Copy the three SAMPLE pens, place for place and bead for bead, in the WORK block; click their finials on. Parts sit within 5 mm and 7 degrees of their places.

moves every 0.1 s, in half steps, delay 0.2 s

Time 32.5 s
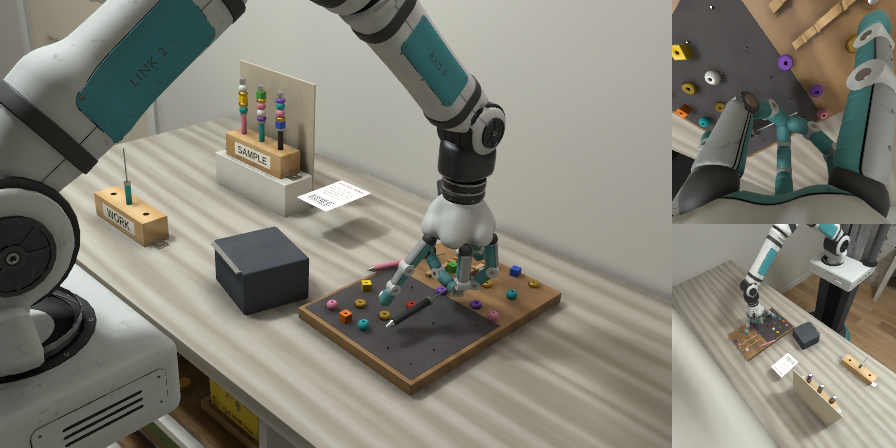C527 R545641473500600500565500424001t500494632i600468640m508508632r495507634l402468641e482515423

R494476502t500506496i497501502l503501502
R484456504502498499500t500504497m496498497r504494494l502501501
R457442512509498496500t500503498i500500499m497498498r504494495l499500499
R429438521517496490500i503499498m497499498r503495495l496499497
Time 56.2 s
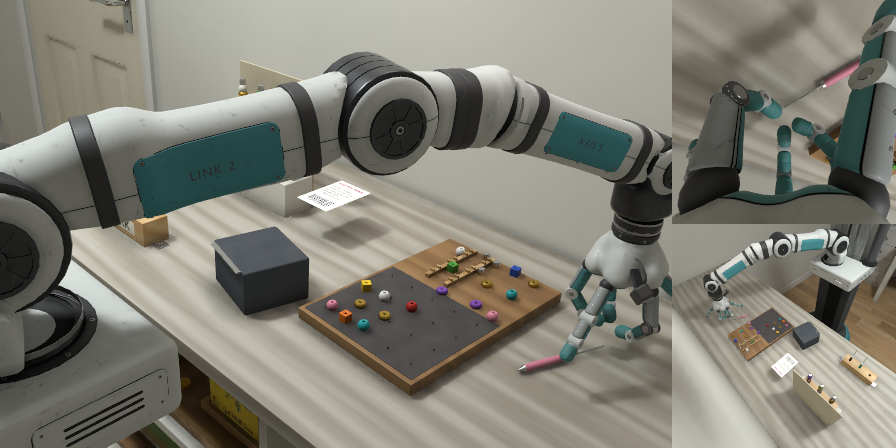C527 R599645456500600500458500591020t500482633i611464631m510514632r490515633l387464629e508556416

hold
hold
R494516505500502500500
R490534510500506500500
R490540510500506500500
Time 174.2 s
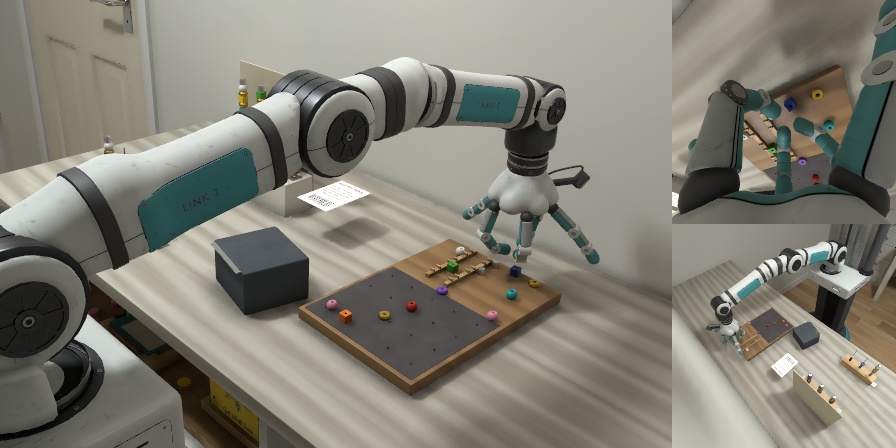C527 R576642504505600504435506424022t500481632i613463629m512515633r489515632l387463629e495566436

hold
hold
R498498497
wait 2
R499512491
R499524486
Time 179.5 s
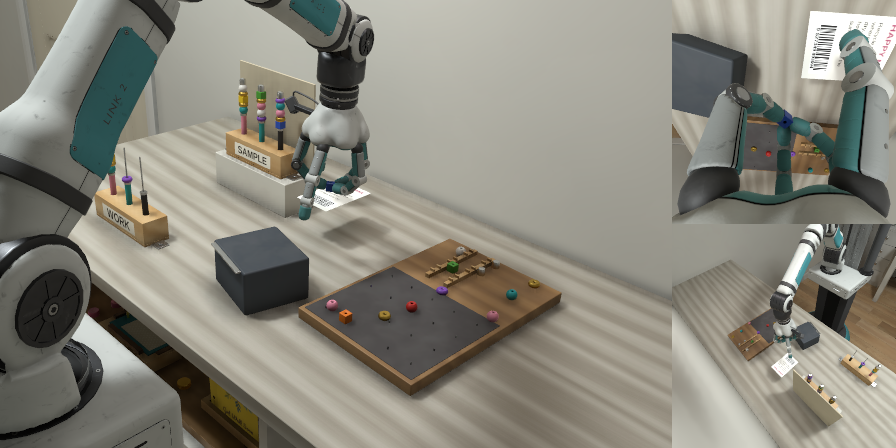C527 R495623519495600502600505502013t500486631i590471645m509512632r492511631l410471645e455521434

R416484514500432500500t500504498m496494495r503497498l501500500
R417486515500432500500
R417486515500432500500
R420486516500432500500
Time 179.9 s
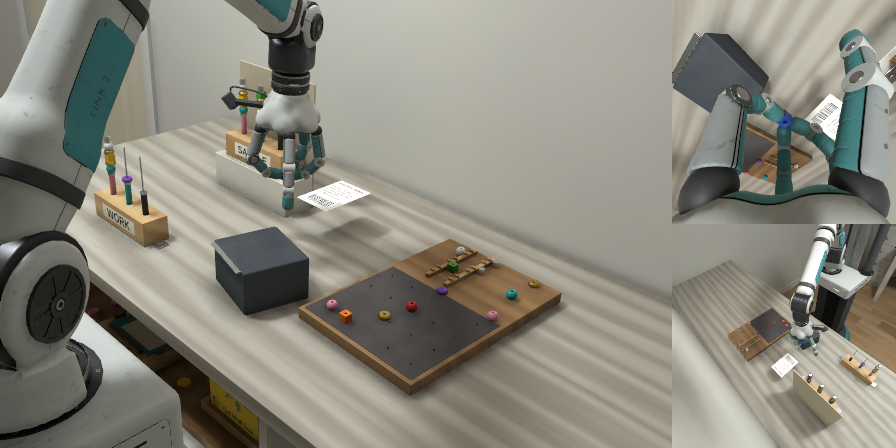C527 R477620523495600499585505552013t500486632i590471645m509512632r492511632l411471645e448518435

R423486513501432502500
R422488514501432502500
R413488516502432499500
R408488517502432499500
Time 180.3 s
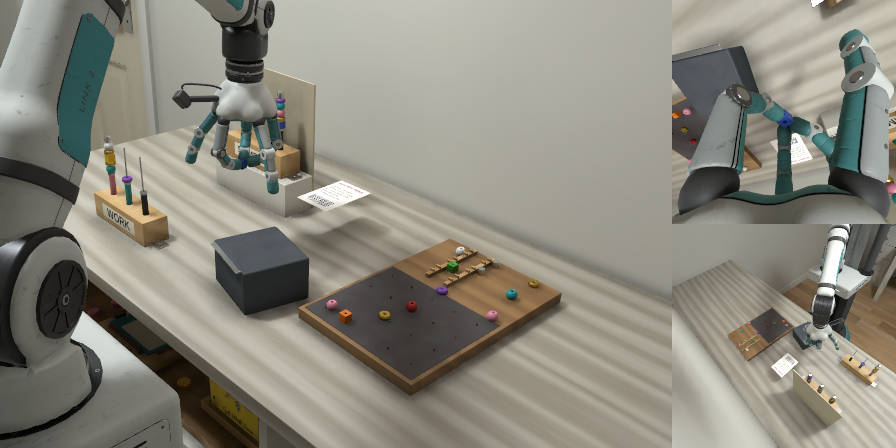C527 R457617528497600497541504591013t500486632i590471645m509512632r492511632l411471645e441518436

R413488516500432500500
R422492514500432500500
R425494512500432500500
R425496512503436500500
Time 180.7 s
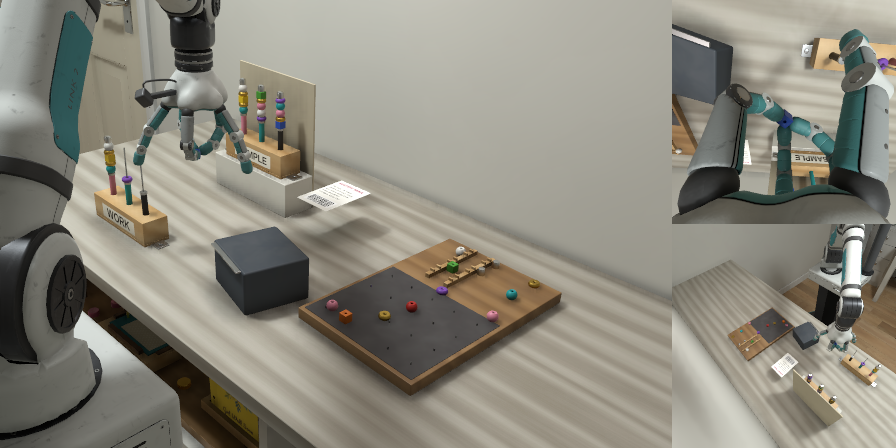C527 R438615532499600496489504599013t500486632i590471645m509512632r492511632l411471645e433518438

R423498513503442500500
R434496511500452500500
R454496508500466500500
R475498503500480500500
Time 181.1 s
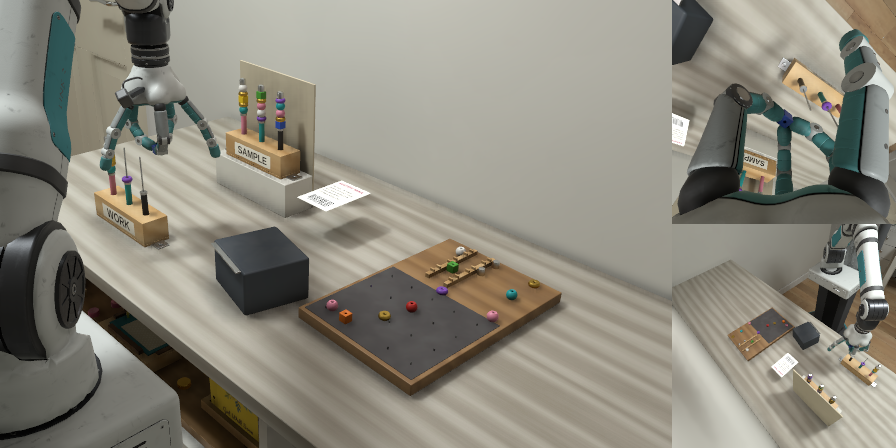C527 R424615535501600497453504588013t500486632i590471645m509512632r492511632l411471645e426520440

hold
hold
R500498497
hold
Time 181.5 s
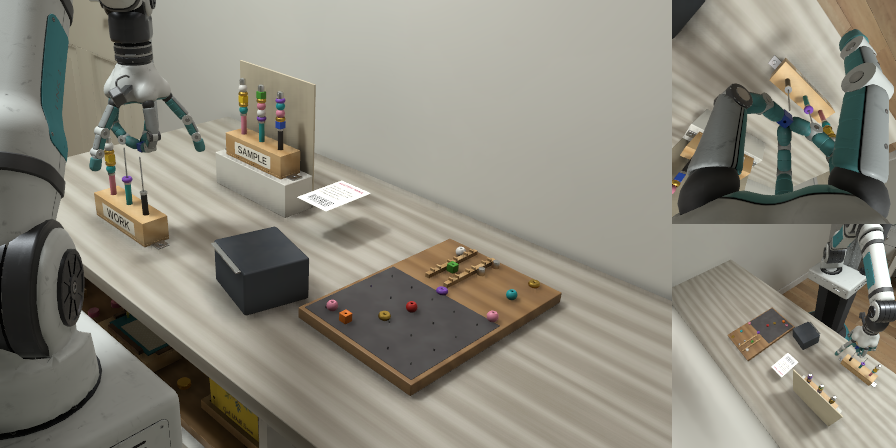C527 R421615536501600497445504584013t500486632i590471645m509512632r492511632l411471645e425521440

R498500497
R496504498
R493506497
R492506499
R494506499
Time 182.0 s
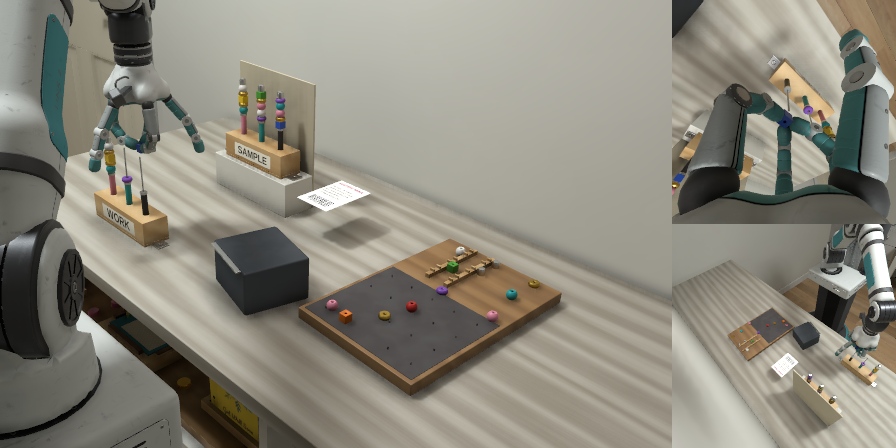C527 R420616536501600497445504584013t500486632i590471645m509512632r492511632l411471645e425521441

R499508498m495495494r501497498
R500508497
R499508496
Rt500505496m495494495r502497498
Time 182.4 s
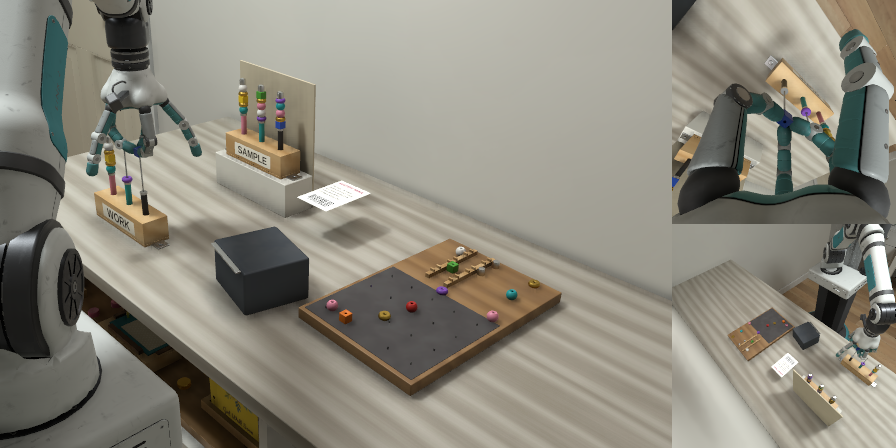C527 R419618536501600496445504584012t500486632i590471645m508512631r492511632l411471645e424522442

R500500497
hold
Rm498494496
hold
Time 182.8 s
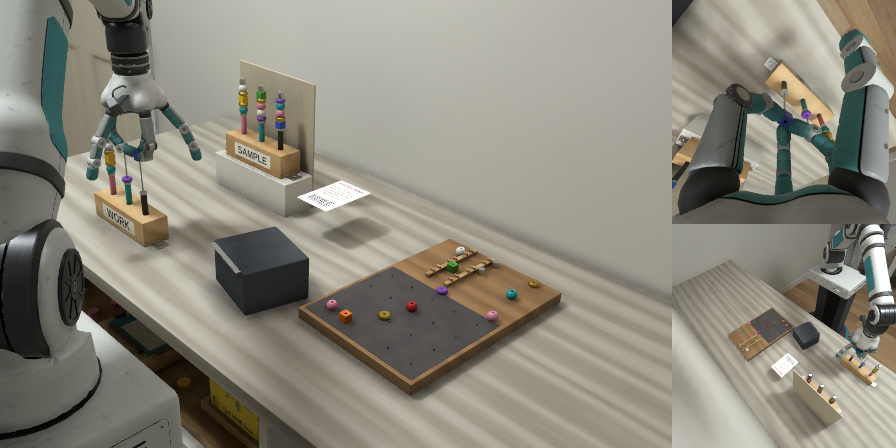C527 R419619536501600497445504584012t500486632i590471645m507512631r492511632l411471645e424522442

hold
hold
hold
hold
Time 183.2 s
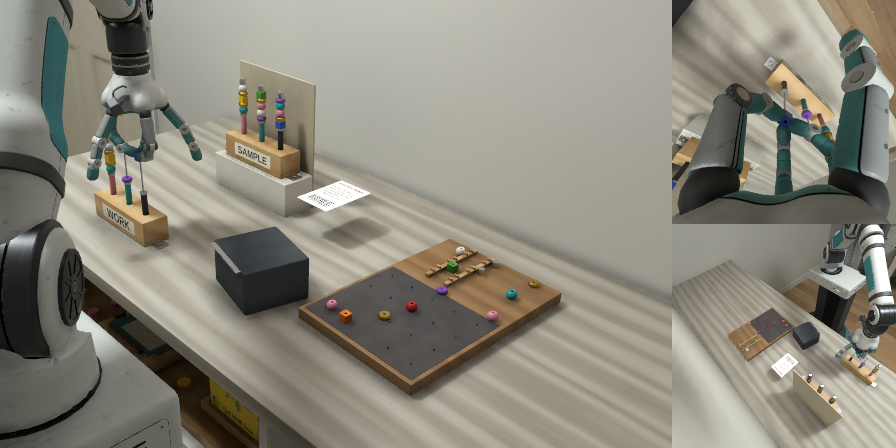C527 R419619536501600497445504584012t500486632i590471645m507512631r492511632l411471645e424522442

R502518496
R503540493
R503552493
R501552494
R501540494t500506496m499494497
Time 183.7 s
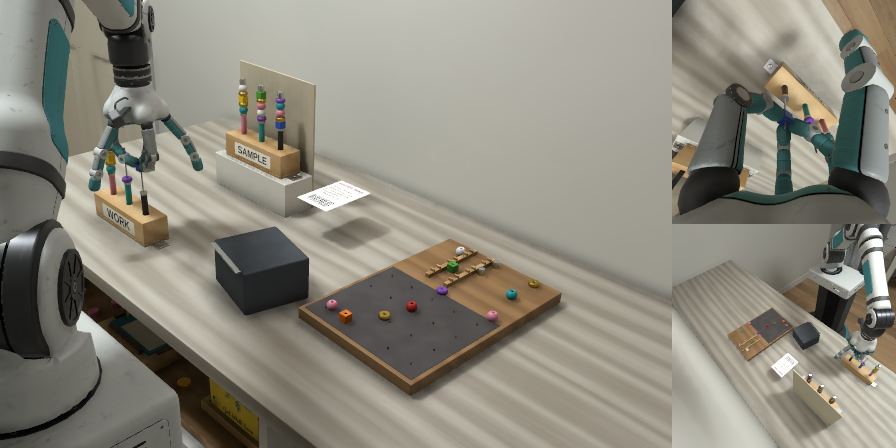C527 R419627535501600496445504584012t500486632i590471645m507512631r492511632l411471645e424524444

R499524496
R500510497
R500502497
hold
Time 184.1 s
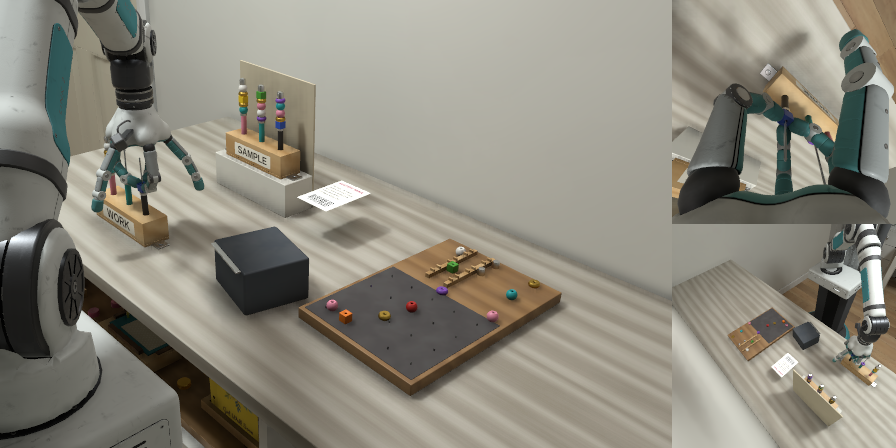C527 R419634535501600496445504584012t500486632i590471645m508512632r492510631l411471645e424526446

hold
Rt500503498m499497498r501499500
Rt500500499m500499500r500499500
Rt500499500m500501500r500501500
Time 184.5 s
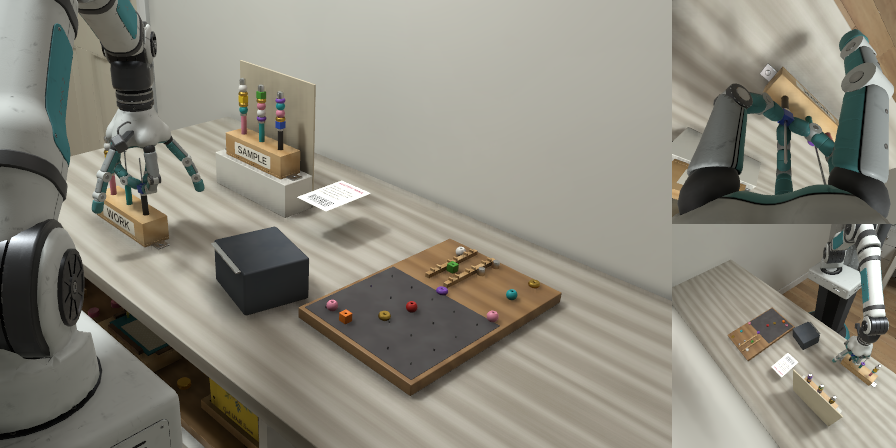C527 R419634535501600497445504584012t500486632i590471645m508511632r492510632l411471645e424525445

Rm501501500r499501500
Rt500499500r499502500
Rt500498500m501501500r499502500
Rt500497500m502502500r498503500
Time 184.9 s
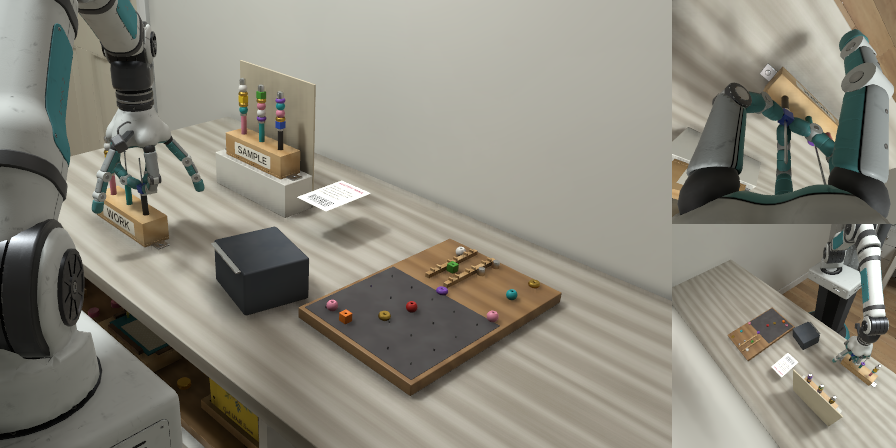C527 R419634535501600497445504584014t500484632i590471645m509512632r492511632l411471645e424525445

Ri504499498l496499498
Ri513496493l486496492
Rt500499500i513496492m501501501r499502501l484495491
Ri513496492l485495490
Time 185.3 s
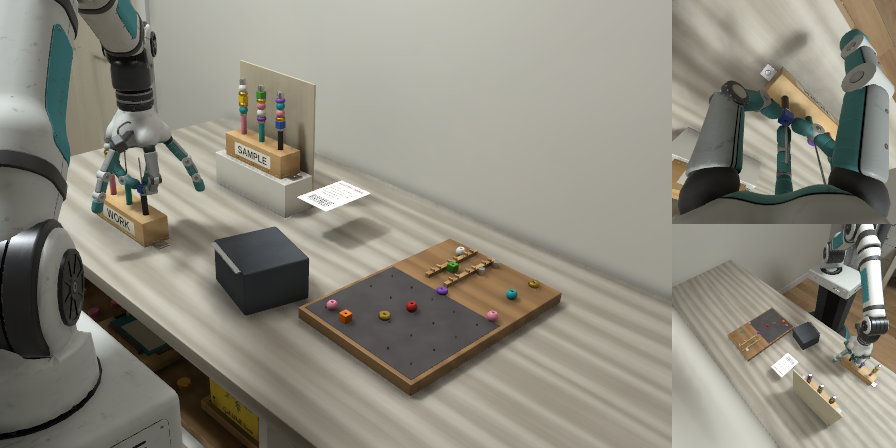C527 R419634535501600497445504584020t500482632i597469641m510514632r490514632l403469641e424525445

Ri511496491l489496491
Ri510496492m500501500l493497494
Ri505498495l495498495
hold
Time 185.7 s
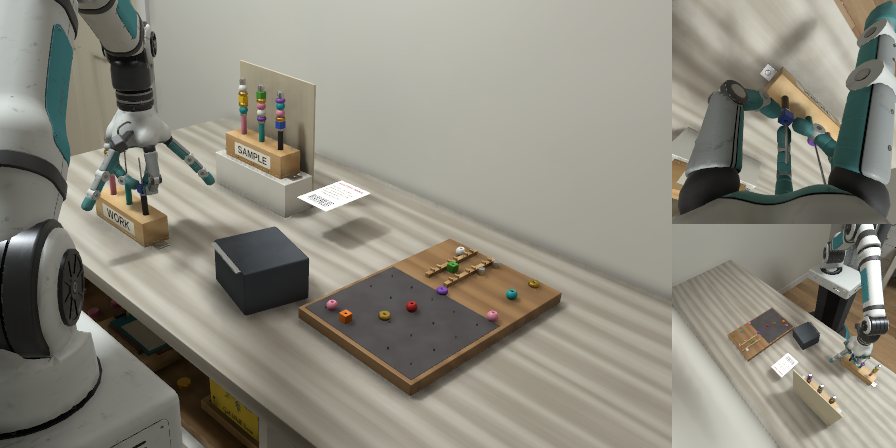C527 R419634535501600497445504584021t500481632i609465633m511515632r489515632l389464631e424525445

R500498497502496499500i504499496
R499498496503490500500i502499498l496499497
R498498497501488502500l496499496
R499496498501486502500
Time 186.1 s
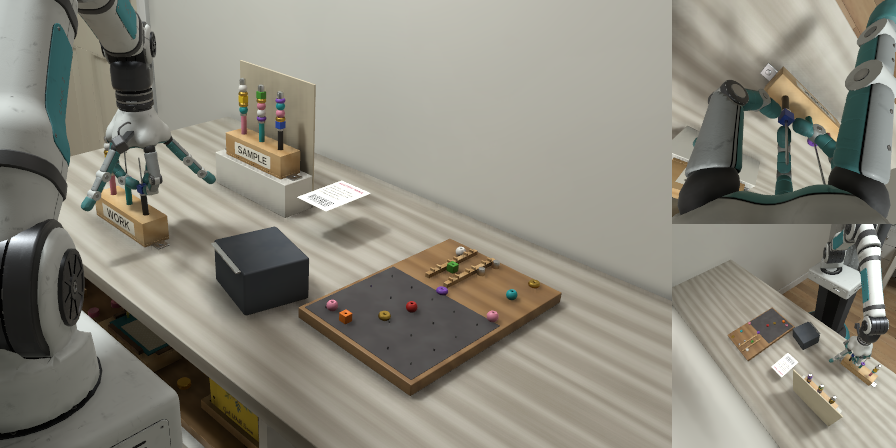C527 R419634535501600498441503581022t500481632i609464633m511515632r489515632l389464631e424525445

R500496497501486502500i504499496l499500499
R499496496503486500500
R498498497503486500500
R498498497501486502500
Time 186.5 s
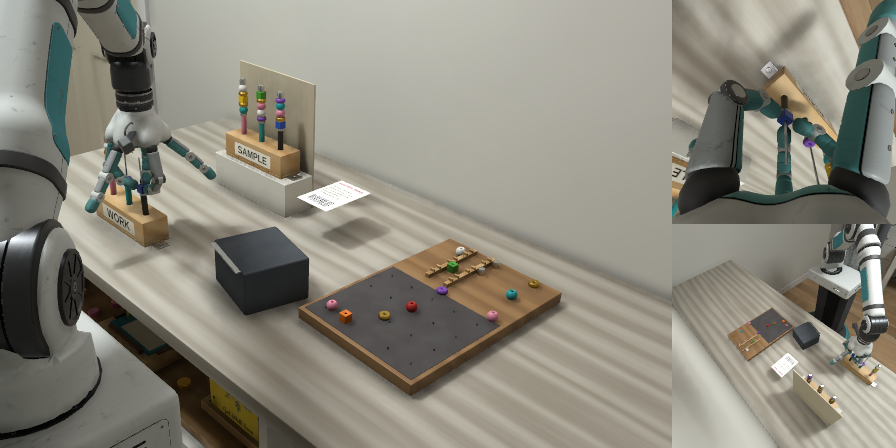C527 R419634535501600499433501574022t500481632i609464633m511515632r489515632l387463629e424524445

R499498496500486500500
R500498497502486499500
R498498497503486500500
R498498497501488502500
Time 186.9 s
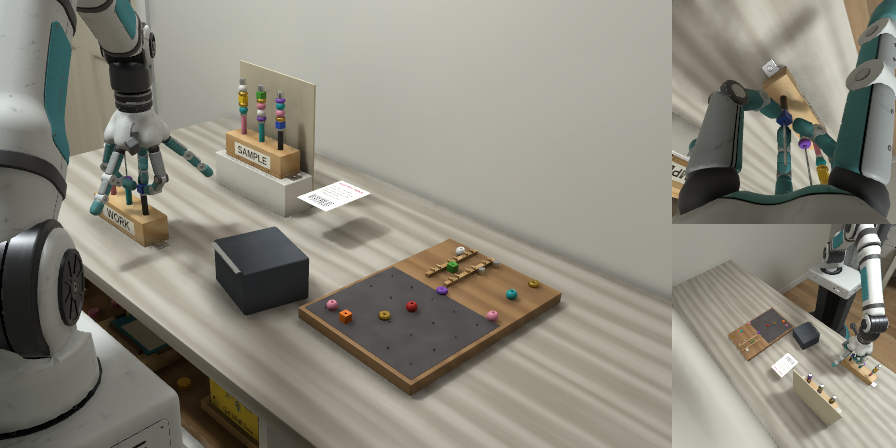C527 R419634535501600500426501567022t500481632i609464633m511515632r489515632l387463629e424524444

R500496497501490502500
hold
R500498497
hold
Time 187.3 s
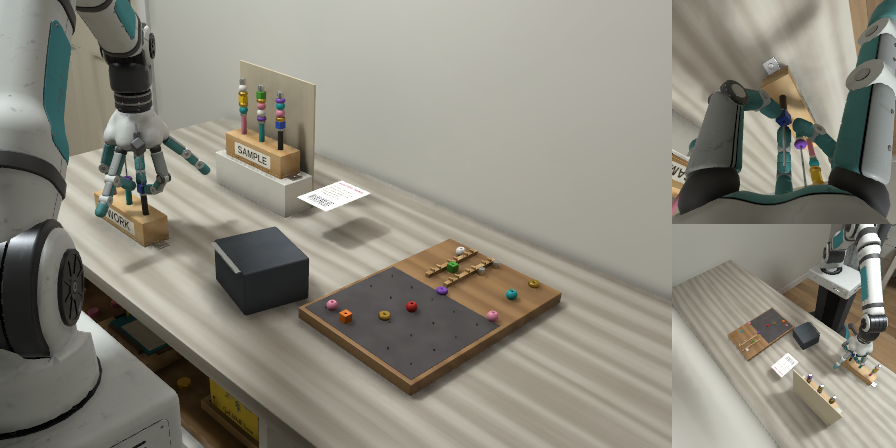C527 R419634535500600500421500562022t500481632i609464633m511515632r489515632l387463629e424524444

hold
Rt500503500m498497500r502497500
Rt500505500m498496500r503496500
Rm497496500r503496500
Rt500501500m500499500r500499500
Rt500502498i502499498m499498498r501498498l502501502
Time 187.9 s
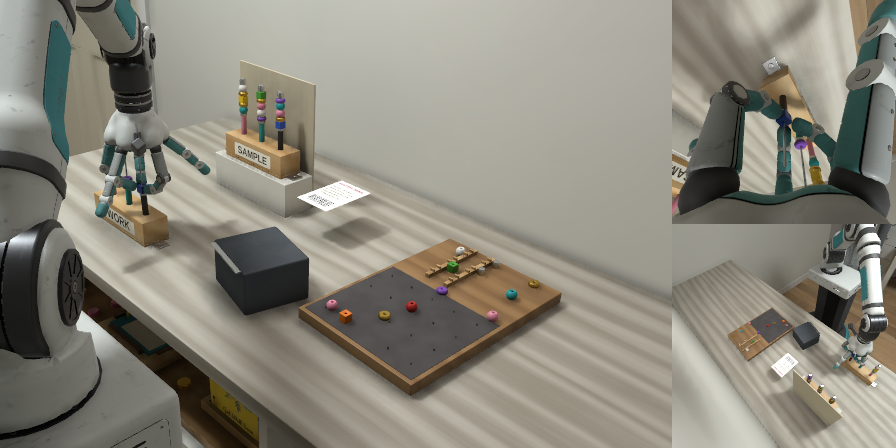C527 R419634535500600500422500562016t500484632i609464633m509513633r491513633l387463629e424524444

Rt500504496i499500501m497496496r502496496l506502505
Rt500506496i496501503m497495496r503495496
Rt500505496i494502504m497496497r503496497l506502505
Rt500505497i494502505l506502505
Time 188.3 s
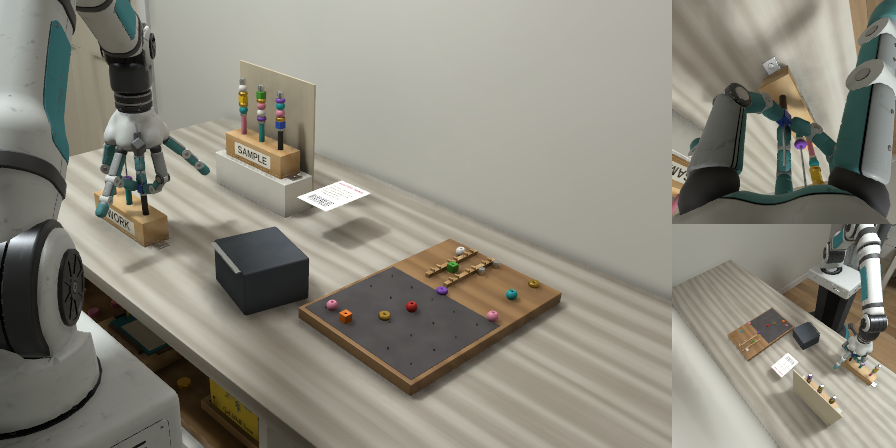C527 R419634535500600500422500562013t500485631i608465634m508512632r492511632l391465632e424524444

Ri494502504l506502505
Ri494502504l506502504
Ri497501502l506502504
Rm497496497l507502504
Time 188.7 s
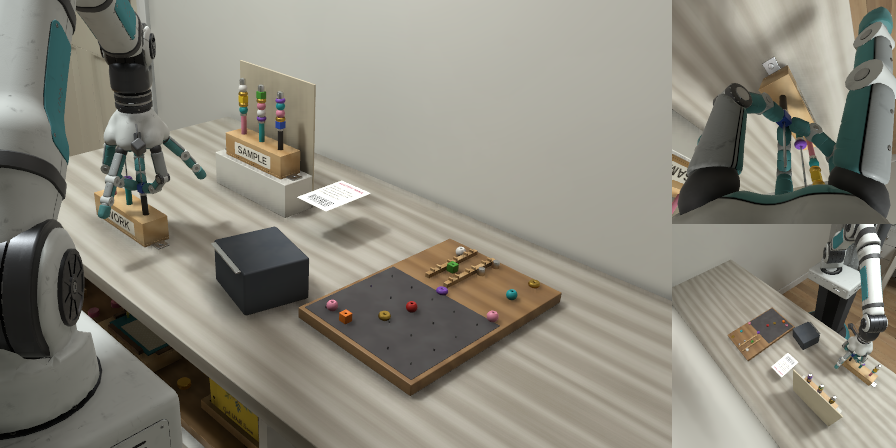C527 R419634535500600500422500562012t500486631i599468641m508512632r492511631l398467638e424524444

Rl507502504
Rl507502504
R500498497500504500500i503499498l506502503
R500498497500508500500
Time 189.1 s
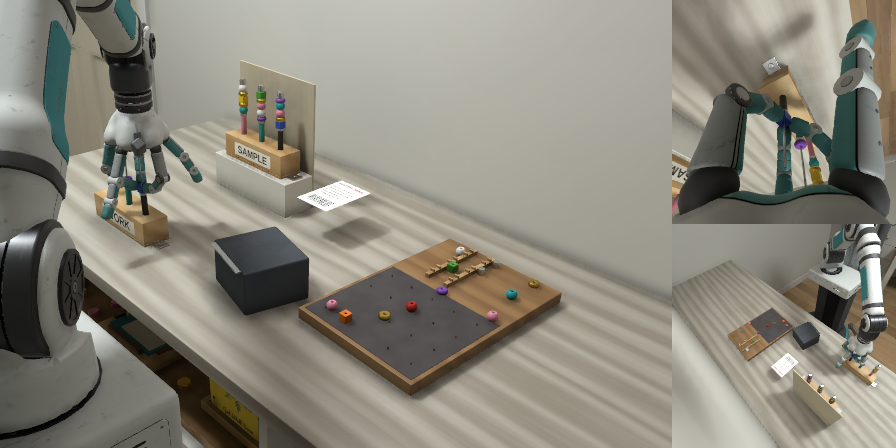C527 R419634535500600500422500562012t500486631i597468642m508512632r492511632l406470643e424524444

R500496497500510500500
R500496497500512500500
R499498498500512500500
R499498498500510500500
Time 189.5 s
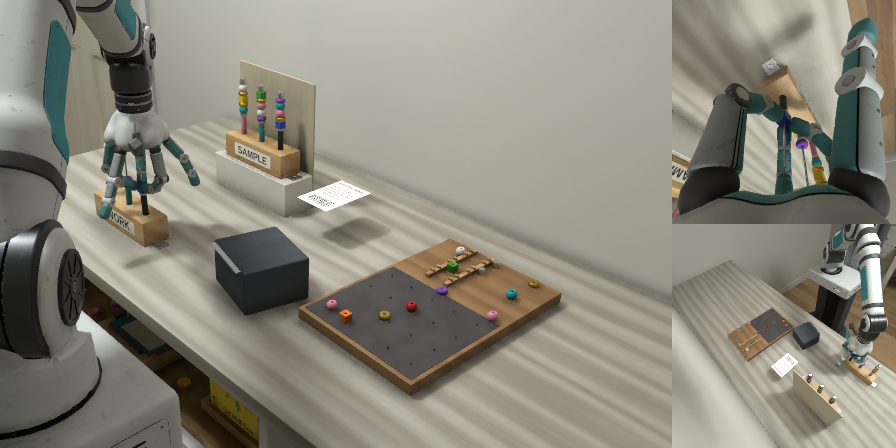C527 R419634535500600500426500567012t500486631i597468642m508512632r492511632l410471645e424524444

R500498497500506500500
hold
hold
hold
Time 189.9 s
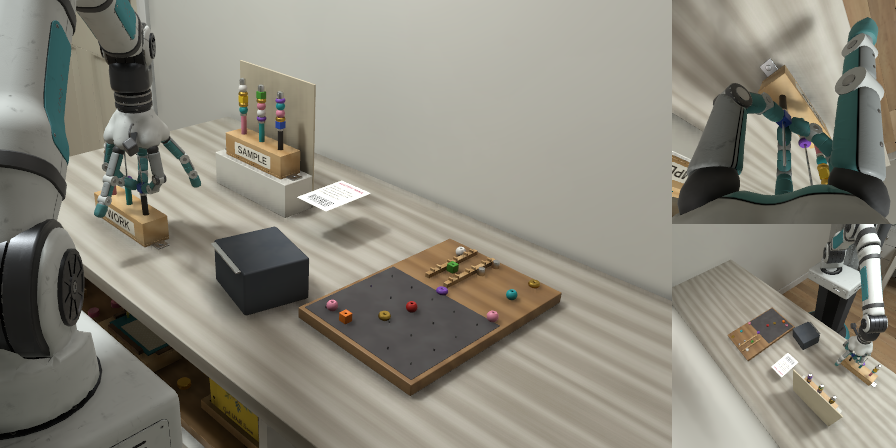C527 R419634535500600500430500571012t500486631i597468642m508512632r492511632l410471645e424524444

Rt500503499i501500499m499498499r501498499
Rt500499500i501500500m500499500r500499500
Rm500501500r500501500
Rm501501500r499501500
Rt500499499
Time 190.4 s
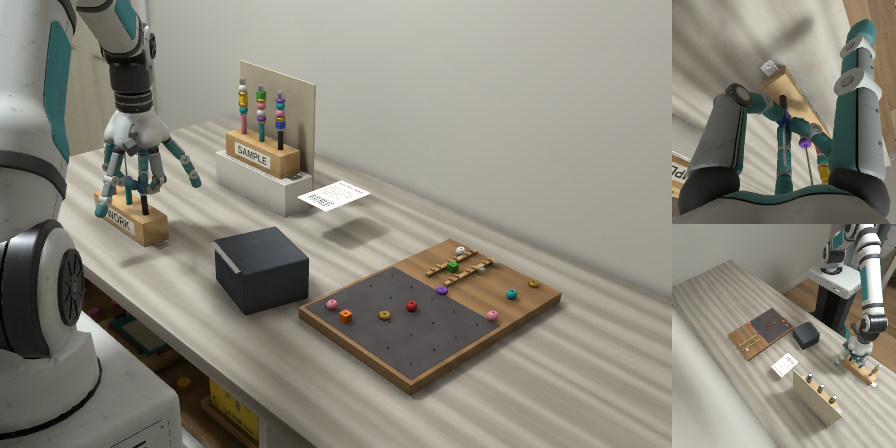C527 R419634535500600500430500571014t500484632i597468642m508512632r492512632l410471645e424524444

Rm501502500r499502500l499500499
Rt500498500m501502500r498502500
Rl497499499
Ri508497494m501501500l490497494
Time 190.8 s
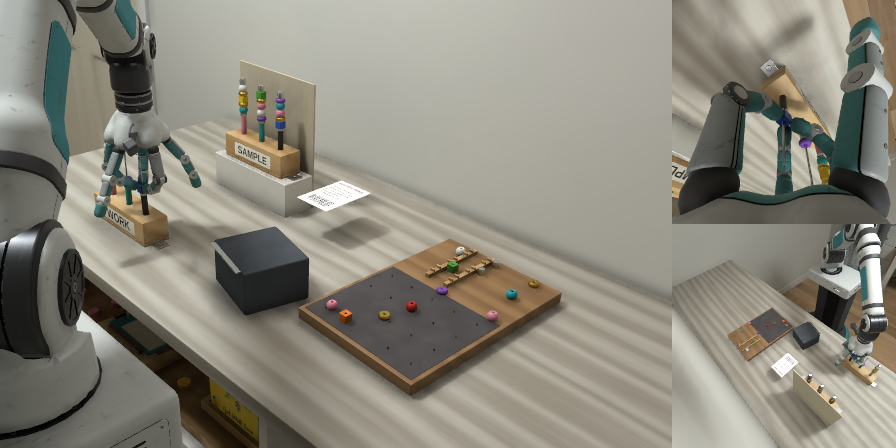C527 R419634535500600500430500571017t500483631i598468641m509513632r491513632l410471644e424524444

Ri510497492m501501500l487496492
Rt500499501i509497493l487496492
Ri509497493l490496493
Rl492497494
